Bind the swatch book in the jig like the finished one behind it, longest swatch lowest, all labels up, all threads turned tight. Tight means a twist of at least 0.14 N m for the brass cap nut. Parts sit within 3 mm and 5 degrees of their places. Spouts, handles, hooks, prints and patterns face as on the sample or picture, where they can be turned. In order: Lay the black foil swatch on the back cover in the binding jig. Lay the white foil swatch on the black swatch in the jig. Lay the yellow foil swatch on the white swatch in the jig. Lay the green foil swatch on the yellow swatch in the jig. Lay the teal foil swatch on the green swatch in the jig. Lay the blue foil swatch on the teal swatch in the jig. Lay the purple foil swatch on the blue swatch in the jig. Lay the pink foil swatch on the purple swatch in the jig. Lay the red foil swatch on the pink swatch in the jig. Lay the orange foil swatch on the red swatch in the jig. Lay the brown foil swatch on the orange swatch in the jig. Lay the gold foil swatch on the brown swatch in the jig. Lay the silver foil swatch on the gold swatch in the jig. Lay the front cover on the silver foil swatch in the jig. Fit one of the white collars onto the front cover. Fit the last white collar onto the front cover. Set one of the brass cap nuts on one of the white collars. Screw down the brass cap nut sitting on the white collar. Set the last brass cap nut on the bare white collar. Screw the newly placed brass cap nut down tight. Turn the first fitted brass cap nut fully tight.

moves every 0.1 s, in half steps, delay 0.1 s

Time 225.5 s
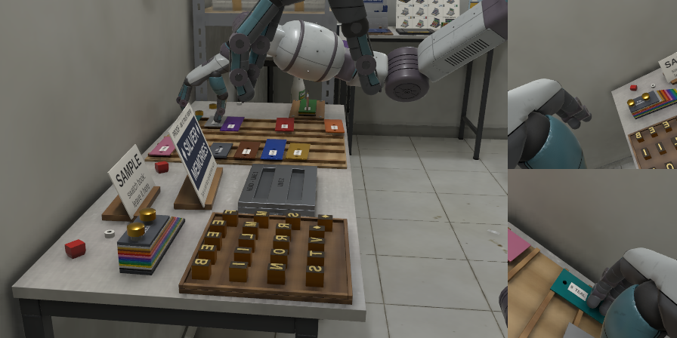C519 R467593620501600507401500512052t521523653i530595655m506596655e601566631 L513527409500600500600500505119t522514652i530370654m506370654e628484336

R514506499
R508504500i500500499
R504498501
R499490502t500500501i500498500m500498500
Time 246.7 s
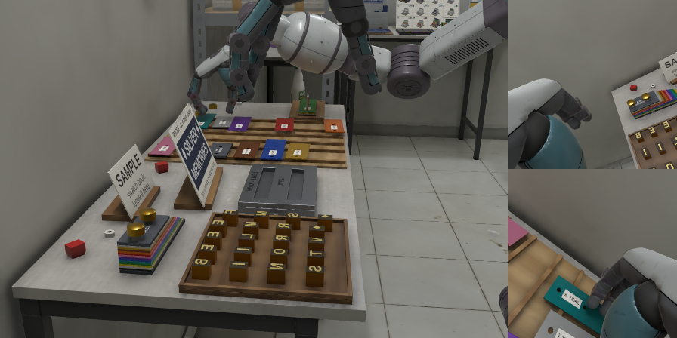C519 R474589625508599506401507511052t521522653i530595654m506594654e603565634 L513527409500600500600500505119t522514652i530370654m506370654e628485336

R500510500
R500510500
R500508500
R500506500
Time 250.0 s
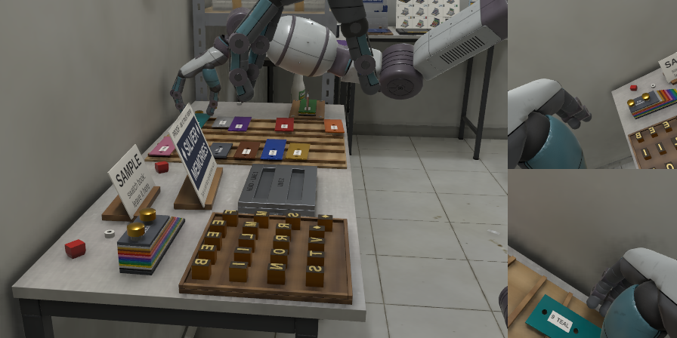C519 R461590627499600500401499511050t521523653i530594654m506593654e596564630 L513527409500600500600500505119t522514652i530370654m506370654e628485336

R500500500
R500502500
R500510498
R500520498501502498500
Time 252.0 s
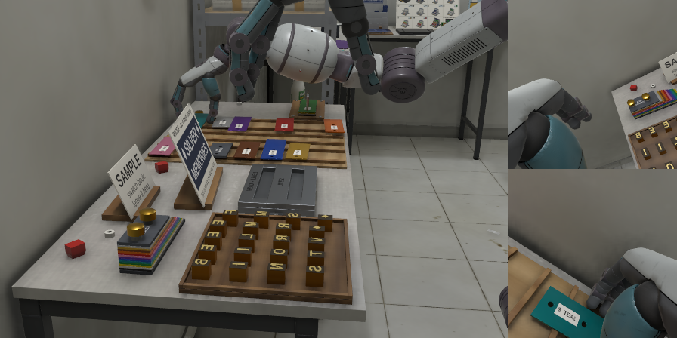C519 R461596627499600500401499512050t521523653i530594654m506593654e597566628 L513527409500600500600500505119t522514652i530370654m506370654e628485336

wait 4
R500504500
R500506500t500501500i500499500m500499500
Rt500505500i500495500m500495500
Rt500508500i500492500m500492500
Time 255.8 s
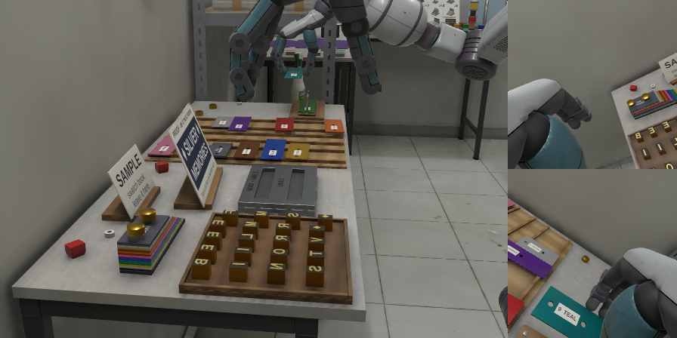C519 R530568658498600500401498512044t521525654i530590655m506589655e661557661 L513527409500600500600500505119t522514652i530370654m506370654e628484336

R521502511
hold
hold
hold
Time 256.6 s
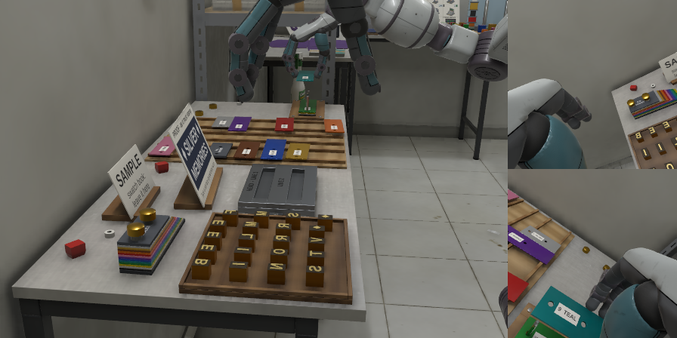C519 R537572661498600501401498511044t521525654i530590655m506589655e669559660 L513527409500600500600500505119t522514652i530370654m506370654e628485336

R506534501
R502526500t499504499m500498499
R500518500
R500512500
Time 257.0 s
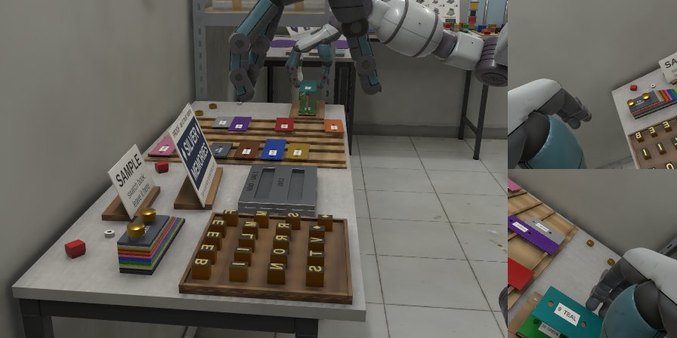C519 R539578660497600501401497511044t521525654i530590655m506589655e673562658 L513527409500600500600500505119t522514652i530370654m506370654e628484336

hold
hold
hold
R501500498
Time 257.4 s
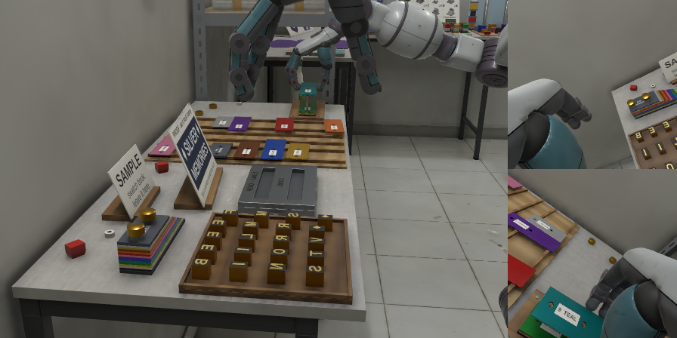C519 R539580661498600502401497511044t521525653i530590655m506589655e673562657 L513527409500600500600500505119t522514652i530370654m506370654e628485336

R501500498500502500500
R501502498
R500506498
R500510500
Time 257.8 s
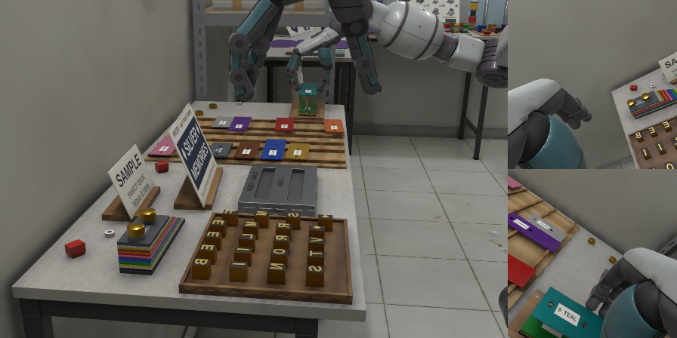C519 R539580660498600502401497512044t521525653i530590655m506589655e673563657 L513527409500600500600500505119t522514652i530370654m506370654e628485336

R500514500
R500522500
R498530500
R498534500
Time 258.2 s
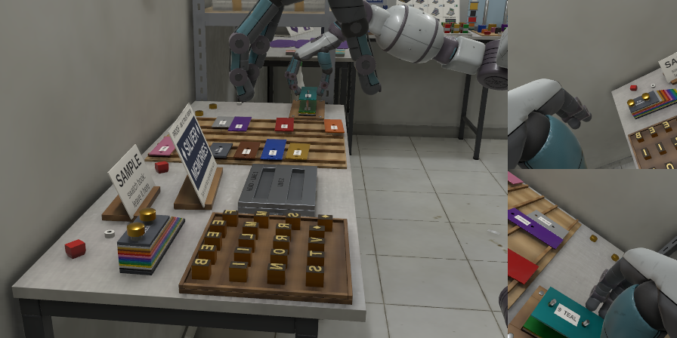C519 R539584660498600502401498512044t521525653i530590655m506589655e674564656 L513527409500600500600500505119t522514652i530370654m506370654e628485336

R500532500
R500530500
R500526500t500503500
Rt500501500i500499500m500499500
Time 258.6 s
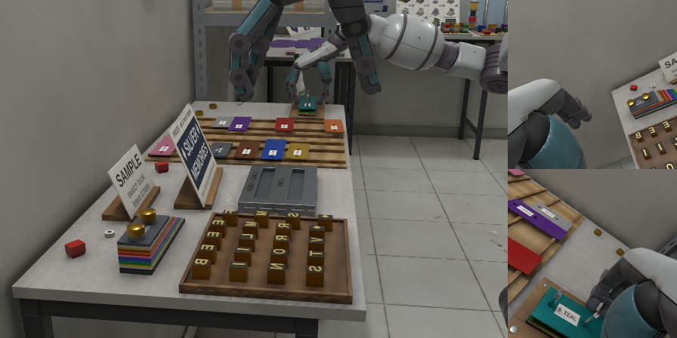C519 R539591660498600501401498512044t521525653i530590655m506589655e675566654 L513527409500600500600500505119t522514652i530370654m506370654e628485336

R500504500t500499500i500501500m500501500
hold
Rt500499500i500502500m500501500
Rt500499500i500502500m500502500
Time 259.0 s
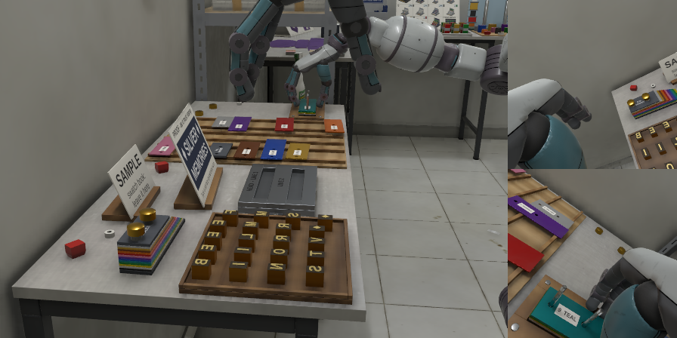C519 R539592660498600502401497512046t521524653i530591655m506590655e675567654 L513527409500600500600500505119t522514652i530370654m506370654e628485336

Rt500497500i500504500m500504500
Rt501497500i500504500m500505500
hold
hold
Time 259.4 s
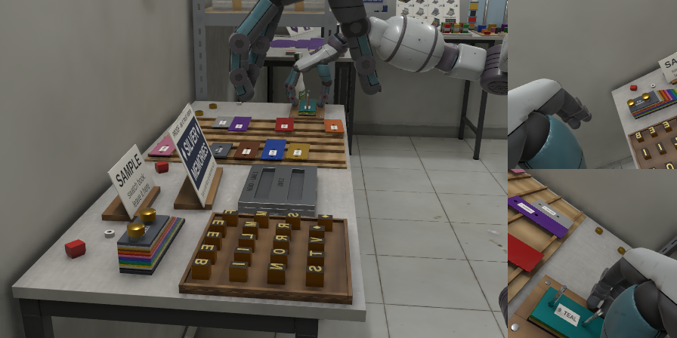C519 R539592660498600502401497512053t521521653i530595655m506595655e675567654 L513527409500600500600500505119t522514652i530370654m506370654e628485336

hold
hold
R500482500
R502462500
R501436496
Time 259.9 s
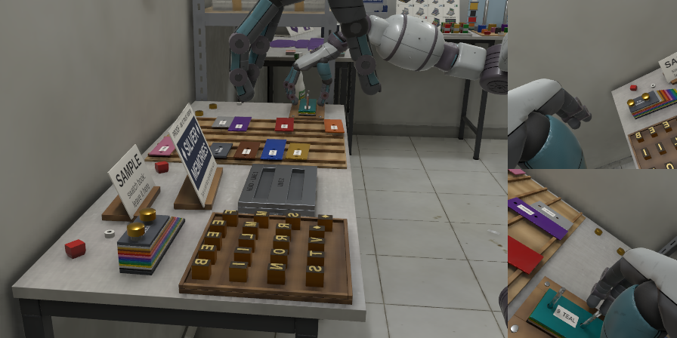C519 R539589660497600502401497512055t521521653i530595655m506596655e675567654 L513527409500600500600500505119t522514652i530370654m506370654e628485336

R499422486t500501500i500499500m500499500
R490424459
R483442430
R477470407498500500500e458510496
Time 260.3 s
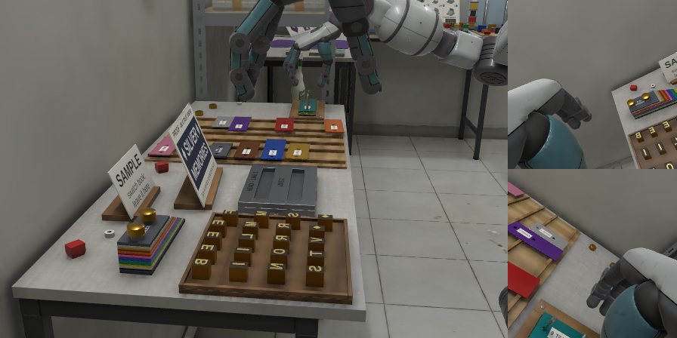C519 R538575654497600502401497512053t521521653i530595655m506595655e671561658 L513527409500600500600500505119t522514652i530370654m506370654e628485336

R475488397499500502500e455524486
R474502395e454528480
R475502397e452528479
R474504395499498502500
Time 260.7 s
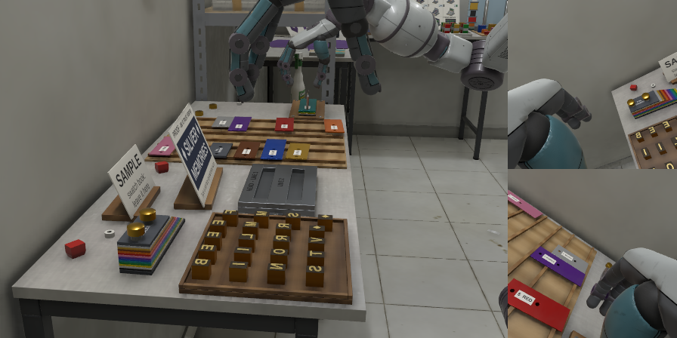C519 R532572633496600502401496512053t521522653i530595655m506595655e662564656 L513527409500600500600500505119t522514652i530370654m506370654e628485336

R474506395
R474504395499500502500
R476504395499500502500
R476506395
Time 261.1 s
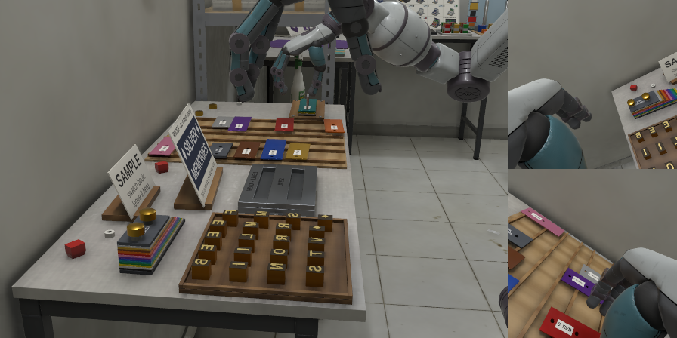C519 R527573610495600501401495512053t521522653i530595655m506595655e650571650 L513527409500600500600500505119t522514652i530370654m506370654e628485336

R475510397500498502500
R475518399501498504500
R475526399
R476536401499500502500
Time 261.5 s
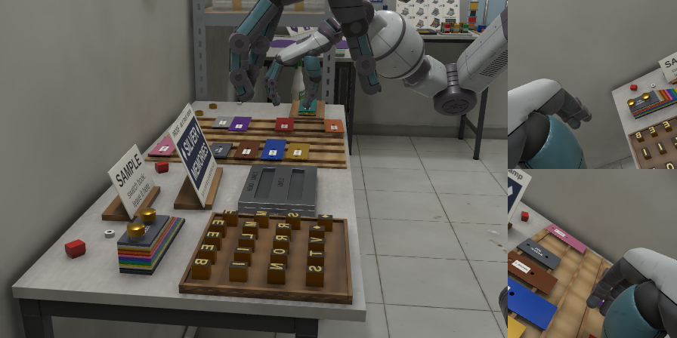C519 R521576589493600502401493511053t521522653i530595655m506595655e637578640 L513527409500600500600500505119t522514652i530370654m506370654e628485336

R477542407
R479546415499500502500
R481540424
R486532442
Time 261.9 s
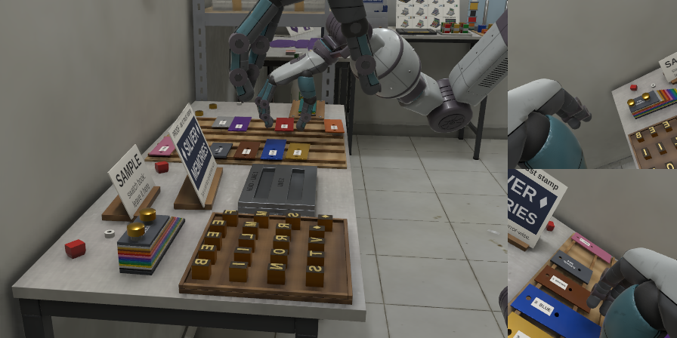C519 R517585569492600501401492512053t521522653i530595655m506595655e628586627 L513527409500600500600500505119t522514652i530370654m506370654e628485336

R491522461
R495512481
hold
hold
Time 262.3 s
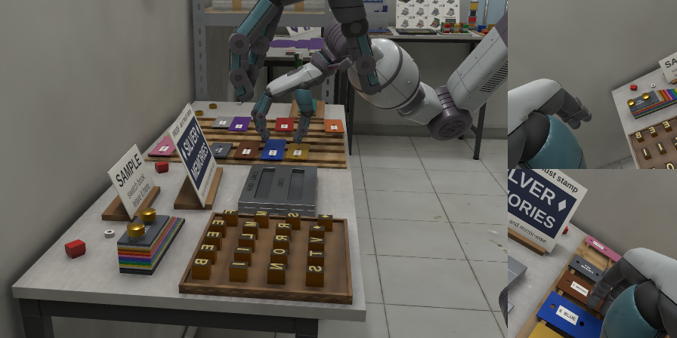C519 R515589562492600501401491512053t521522653i530595655m506595655e626590620 L513527409500600500600500505119t522514652i530370654m506370654e628485336

hold
R500502502
R500504502
R500508502
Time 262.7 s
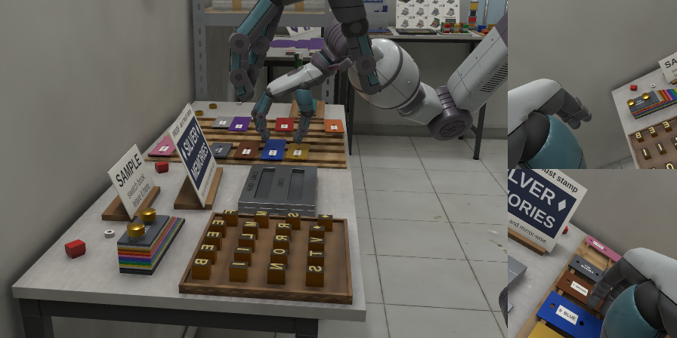C519 R515589562491600501401491512053t521522653i530595655m506595655e626590621 L513527409500600500600500505119t522514652i530370654m506370654e628484336

R500510502
R500510502
R500506500
R500506500
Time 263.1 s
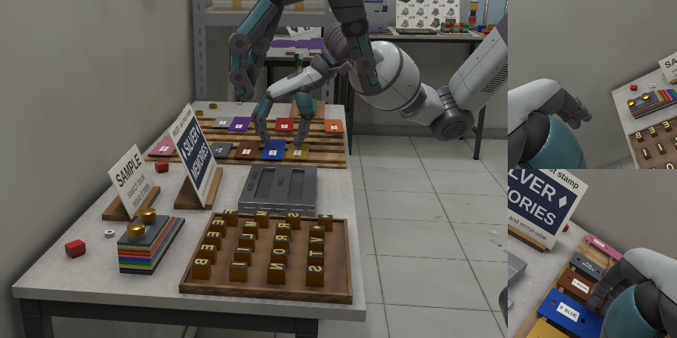C519 R515591563491600501401491512053t521522653i530595655m506595655e627590621 L513527409500600500600500505119t522514652i530370654m506370654e628484336

R500506500
R500506500
R500504500
R500504500
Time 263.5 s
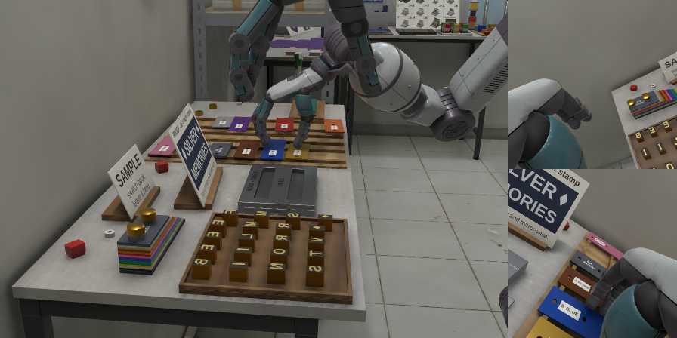C519 R515592562491600501401491512053t521522653i530595655m506595655e628591621 L513527409500600500600500505119t522514652i530370654m506370654e628484336

R500500500
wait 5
R500502500
R502504500
R508504498t500499500
R516504498
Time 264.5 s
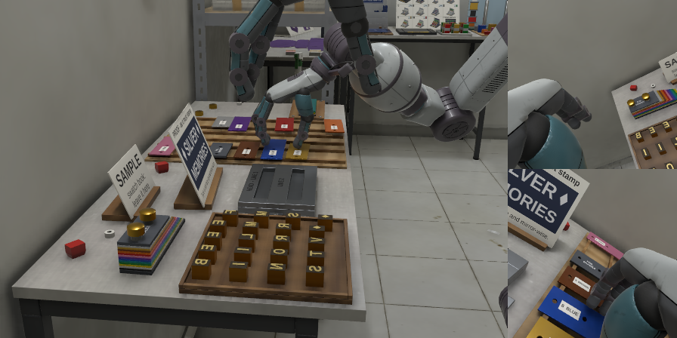C519 R515592562491600501401491512052t521522653i530595655m506595655e628591621 L513527409500600500600500505119t522514652i530370654m506370654e628484336

R518504498
R518504498t500497500
R512504499
R508502498t500496501
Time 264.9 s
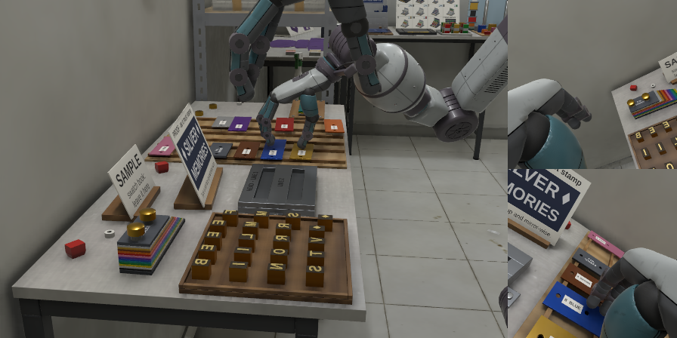C519 R518592562491600501401491512051t521524653i530595655m506595655e630591621 L513527409500600500600500505119t522514652i530370654m506370654e628484336

R504496499
R498490499500500498500t500500501i500497500m500498500
R480488495499500496500t500501500i500499500m500499500
R463490491500500492500t500505499i500497499m500498499
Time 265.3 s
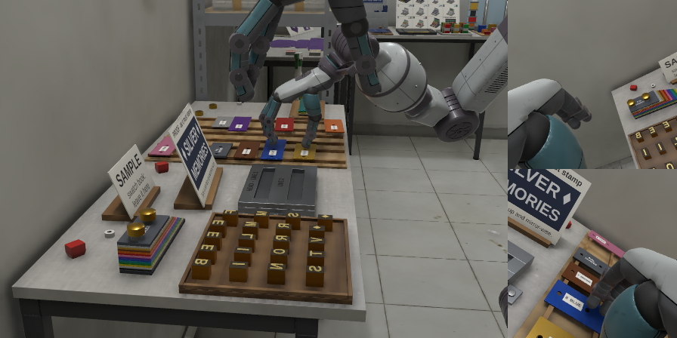C519 R519591562492600501401492512053t521520654i530594655m506595655e630591621 L513527409500600500600500505119t522514652i530370654m506370654e628484336

R456494490500500490500t500503500i500498500m500498500
R461496491500500492500t500502500i500499500m500499500
R476498494499500496500t500502500i500498500m500499500
Ri500499500m500498500
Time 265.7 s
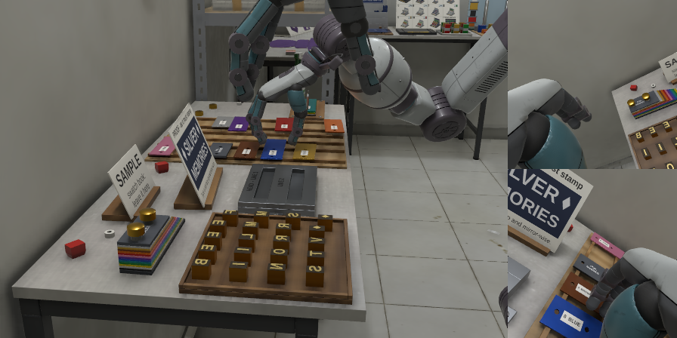C519 R511590560498600500401498512047t522524654i530591655m506592655e619590617 L513527409500600500600500505119t522514652i530370654m506370654e628485336

R500498500500500500500t500503500i500498500m500499500
Rt500501500i500499500m500499500
R500500500m500499500
R500502500t500499500i500501500
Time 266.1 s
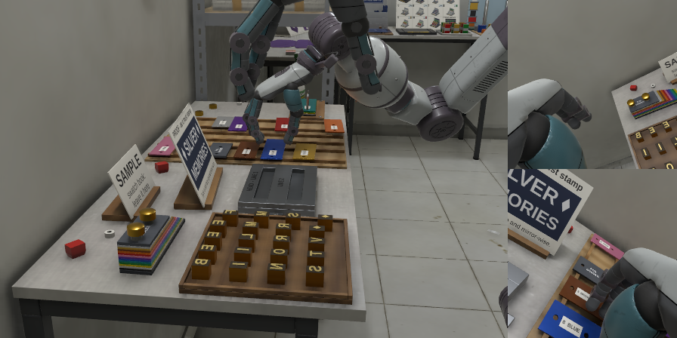C519 R510589560499600500401499512043t522527653i530590655m506591654e618589616 L513527409500600500600500505119t522514652i530370654m506370654e628484336

R500510500
R500516500
R500518500
R500516500t500499500i500501500m500502500
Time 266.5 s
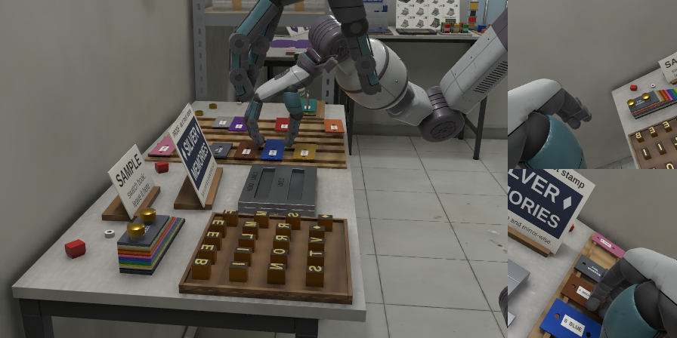C519 R510591559499600500401499512044t522526654i530590655m506590654e619590616 L513527409500600500600500505119t522514652i530370654m506370654e628484336

R500512500
R498506500t500499500
R496506499t500498500i500502500m500501500
R496508499m500501500
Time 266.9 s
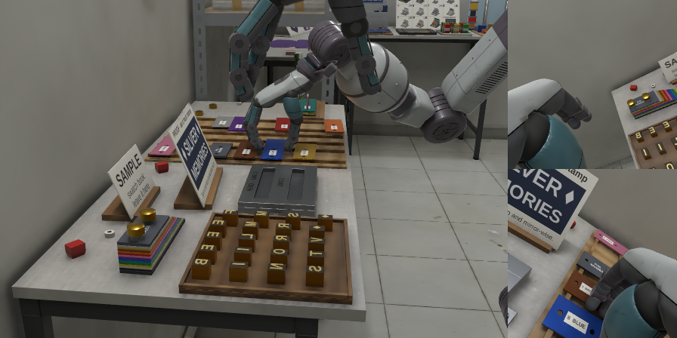C519 R510594560499600500401499512046t522525653i530591655m506592654e620591616 L513527409500600500600500505119t522514652i530370654m506370654e628484336

R498514500
R500518500m500502500
R500514500
Rt500503500i500498500m500499501
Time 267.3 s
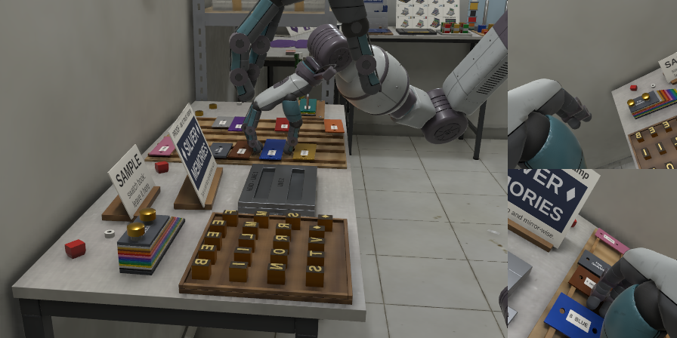C519 R510596560499600500401499512048t521524653i530593655m506592654e621591616 L513527409500600500600500505119t522514652i530370654m506370654e628484336

Rt500506500i500495500m500495501
Rt500509500i500492500m500491500
Rt500501500i500497500m500493500
Rt501504499i500499499m500500499
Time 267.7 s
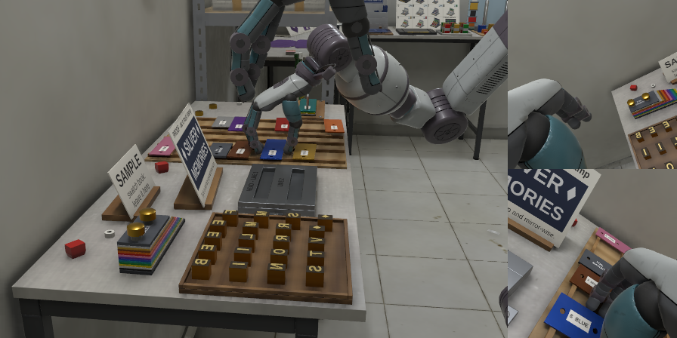C519 R510596559499600500401499512044t521525654i530589655m506589655e621591616 L513527409500600500600500505119t522514652i530370654m506370654e628484336

hold
hold
R500506500
R500504500
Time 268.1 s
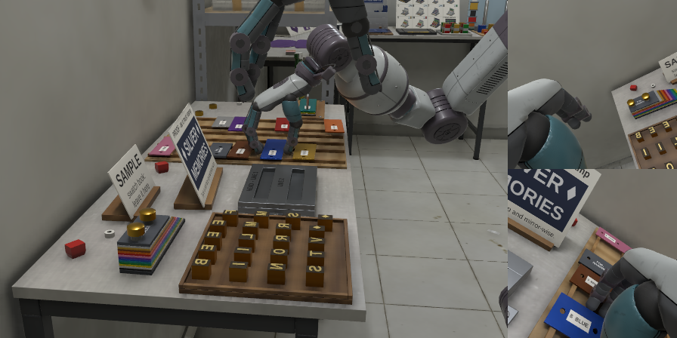C519 R510596559500600500401500512045t521524653i530590654m506590654e620591616 L513527409500600500600500505119t522514652i530370654m506370654e628484336

hold
R498500500
R500488500
R500470500
R500444502e475482508
R502426510e466474512
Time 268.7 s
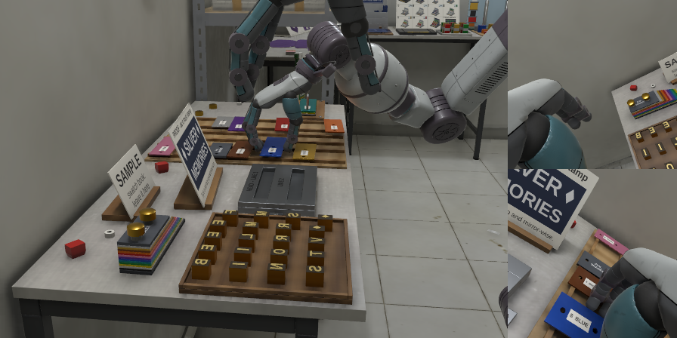C519 R510593560499600500401499512045t522525653i530590654m506590654e619590616 L513527409500600500600500505119t522514652i530370654m506370654e628484336

R507414529
R514414548
R520426573
R524448591
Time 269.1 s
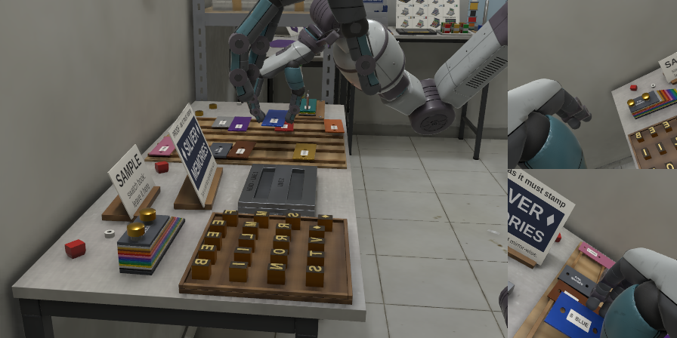C519 R511576565498600500401498512045t522525653i530590654m506590654e614584620 L513527409500600500600500505119t522514652i530370654m506370654e628484336

R527470603
R528484606
R529494608
R527500609
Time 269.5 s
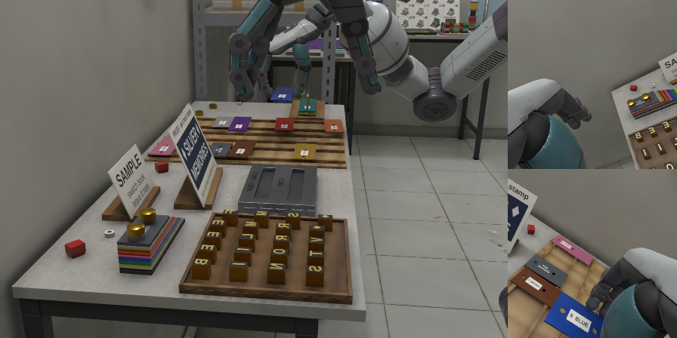C519 R517568586499600500401499512045t522525653i530590654m506590654e622579632 L513527409500600500600500505119t522514652i530370654m506370654e628484336

R527502609t499504500
R527502609
R529502608
R529502608
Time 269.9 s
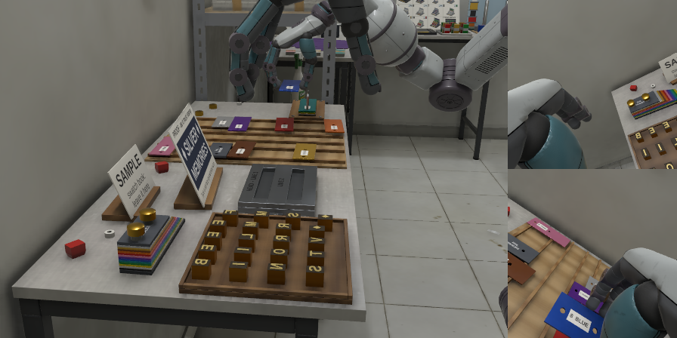C519 R522568609499600500401499512045t521525653i530590654m506590654e637575643 L513527409500600500600500505119t522514652i530370654m506370654e628484336

R527502609
R527502609
R527502609
R528500606
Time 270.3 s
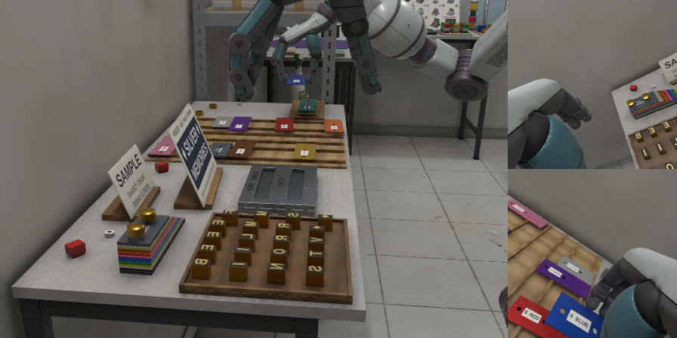C519 R528568632499600500401499512045t521525654i530590654m506590654e651570651 L513527409500600500600500505119t522514652i530370654m506370654e628484336

R526500597502502500500
R521502585
R516502566e522492507
R511500547e513498503
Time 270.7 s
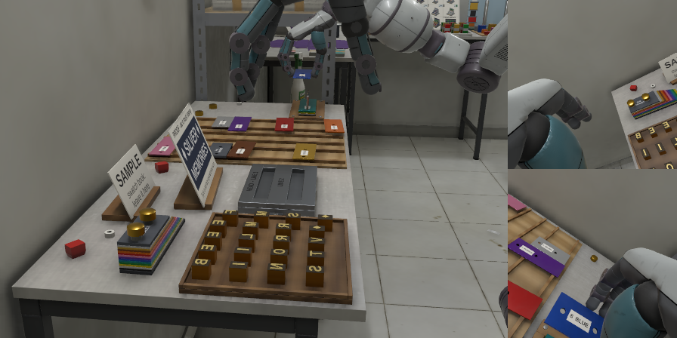C519 R534568653499600500401499512045t521525654i530590654m506590654e661565656 L513527409500600500600500505119t522514652i530370654m506370654e628484336

R506500523
hold
R500500500
hold
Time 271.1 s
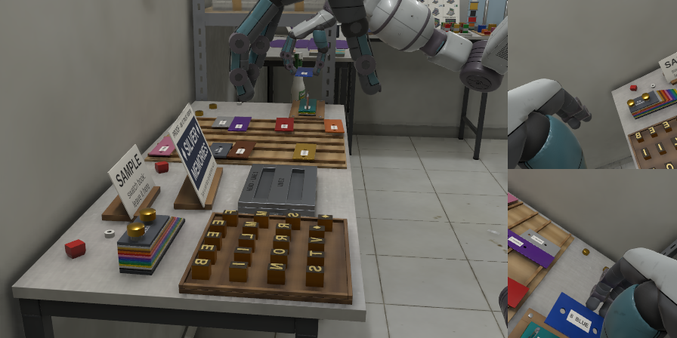C519 R535568659499600500401499512045t521525653i530590654m506590654e662565656 L513527409500600500600500505119t522514652i530370654m506370654e628484336

R501502498
R506516490502498500500
R510530483504498499500
R512540483
R509538487
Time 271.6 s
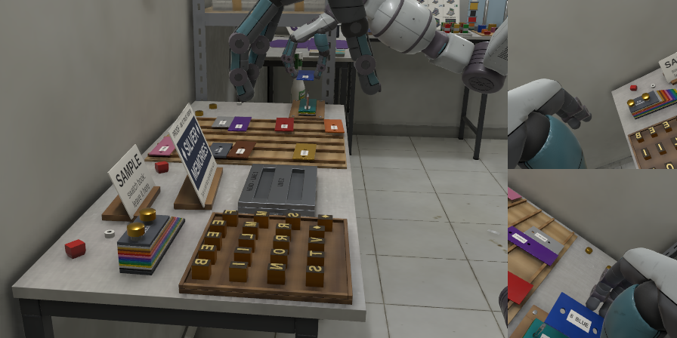C519 R537572658499600502401499511045t521525653i530590654m506590654e664566655 L513527409500600500600500505119t522514652i530370654m506370654e628485336

R504534493
R501526498
R501518498
R500512498
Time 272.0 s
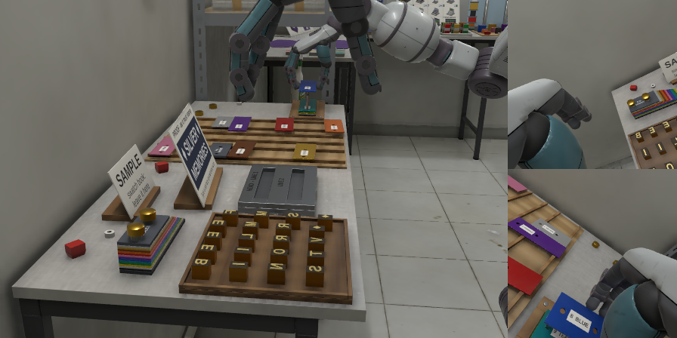C519 R538579656500600502401499511045t521525653i530590654m506590654e667569653 L513527409500600500600500505119t522514652i530370654m506370654e628484336

hold
R500502500
Rt501504499
hold
